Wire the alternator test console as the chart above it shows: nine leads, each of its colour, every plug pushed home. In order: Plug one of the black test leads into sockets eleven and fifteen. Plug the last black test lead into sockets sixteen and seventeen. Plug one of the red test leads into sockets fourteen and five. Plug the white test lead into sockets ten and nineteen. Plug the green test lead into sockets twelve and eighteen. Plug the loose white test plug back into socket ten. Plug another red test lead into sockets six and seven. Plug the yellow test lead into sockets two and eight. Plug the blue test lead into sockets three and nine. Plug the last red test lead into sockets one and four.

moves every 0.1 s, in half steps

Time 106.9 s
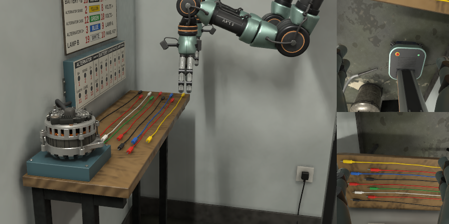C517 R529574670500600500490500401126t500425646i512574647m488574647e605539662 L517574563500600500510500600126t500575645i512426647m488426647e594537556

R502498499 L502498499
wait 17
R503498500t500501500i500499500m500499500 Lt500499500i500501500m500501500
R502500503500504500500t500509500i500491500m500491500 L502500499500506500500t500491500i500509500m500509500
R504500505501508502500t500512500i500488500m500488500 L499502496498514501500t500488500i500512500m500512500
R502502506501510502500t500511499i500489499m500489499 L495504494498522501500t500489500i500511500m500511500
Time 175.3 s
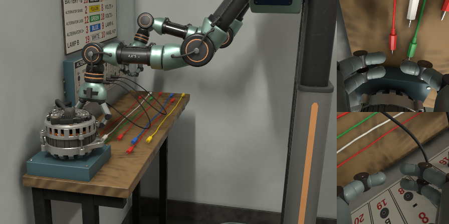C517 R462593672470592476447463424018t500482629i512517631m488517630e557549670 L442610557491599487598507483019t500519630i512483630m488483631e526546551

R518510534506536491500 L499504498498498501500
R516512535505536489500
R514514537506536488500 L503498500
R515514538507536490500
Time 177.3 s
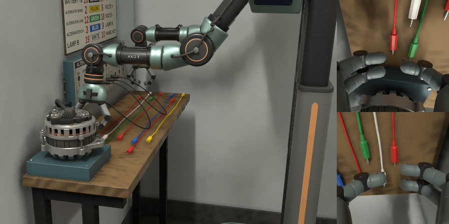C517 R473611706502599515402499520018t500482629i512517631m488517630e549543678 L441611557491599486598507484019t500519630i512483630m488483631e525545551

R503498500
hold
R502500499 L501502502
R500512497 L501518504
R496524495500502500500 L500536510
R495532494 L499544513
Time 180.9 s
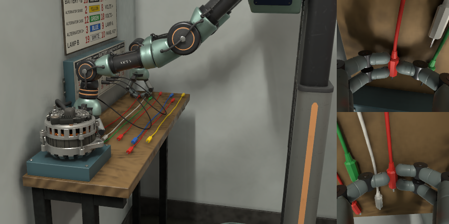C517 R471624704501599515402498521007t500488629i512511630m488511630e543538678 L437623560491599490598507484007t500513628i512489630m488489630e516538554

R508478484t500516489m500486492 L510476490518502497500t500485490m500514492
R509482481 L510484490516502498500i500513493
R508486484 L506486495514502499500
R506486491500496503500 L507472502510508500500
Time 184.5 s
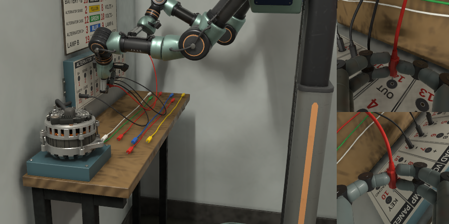C517 R469567685461584462437445445007t500488629i512511630m488511630e564548691 L447593623498580560485559421007t500513629i512489630m488489630e525543566

hold
L499496498501498504500
L493494498500496510500
L492496499500496510500
L491502501
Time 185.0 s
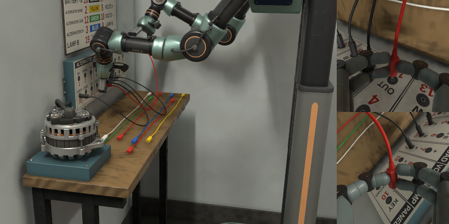C517 R469567684461584462437445445007t500488629i512511630m488511630e564548691 L445592623493580560484558420007t500513629i512489630m488489630e527544566

L492502503
L491498501501500502500
L493496500
hold
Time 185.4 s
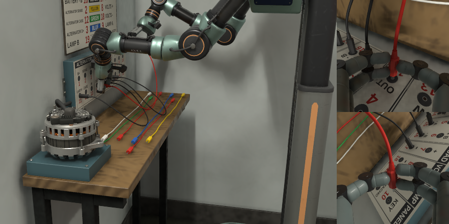C517 R469567684461584462437445445007t500488629i512511630m488511630e564548691 L443593623492579560484559421007t500513629i512489630m488489630e525543566

hold
hold
L488496501
L481496501500500500500
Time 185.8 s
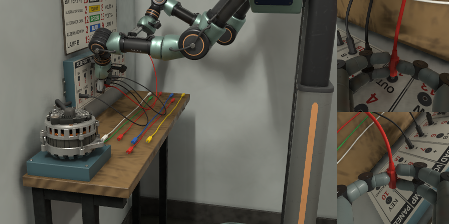C517 R469567684461584462437445445007t500488629i512511630m488511630e564548691 L443593623492579560484559421007t500513629i512489630m488489630e524542566

L477494502
L475494503
L477494502
hold
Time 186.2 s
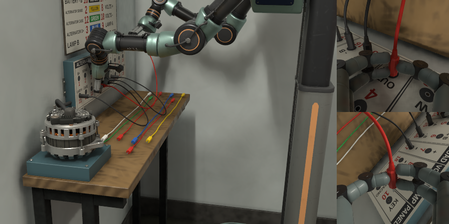C517 R469567684461584462437445445007t500488629i512511630m488511630e564548691 L441593624493579560484559421007t500513629i512489630m488489630e521539567

L493496500
L502496499
L503496498
L504496499
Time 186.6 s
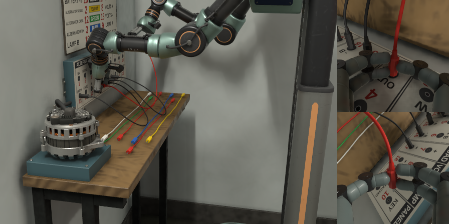C517 R469567685461584462437445445007t500488629i512511630m488511630e564548691 L441593624492579560484559421007t500513629i512489630m488489631e522540567

hold
hold
Lt500487492i500511494m500511493
Lt500489493i500509495m500510494
R502498496 Lt500491495i500507496m500508496
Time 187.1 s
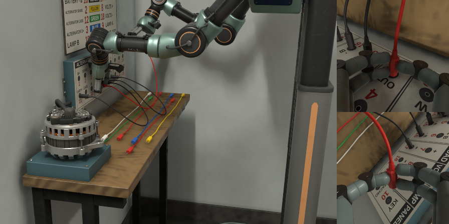C517 R469567684461584462437445445007t500488629i512511630m488511630e564548691 L441593624492579560484559421007t500513629i512489630m488489631e523541567

R500498490500498503500 Lt500497499i500503499m500503499
R497500480498494504500 Lt500501500i500499500m500499500
R496502471496492505500 L502498499t500502500i500498500m500498500
R494504468496490505500 Lt500503499i500497499m500496500
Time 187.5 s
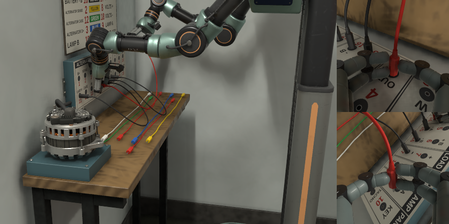C517 R468567680460582459440443444007t500488629i512511630m488511630e564548689 L441593624492579560484559421011t500515629i512487631m488488631e523541567

R493506460495488506500 L500498500t500503499i500496499m500495500
R491504457495486506500 L503496498t500503500
R490506453494486509500 L516488488t500501500i500498500m500496500
R491506450494486509500 L531480475498498501500
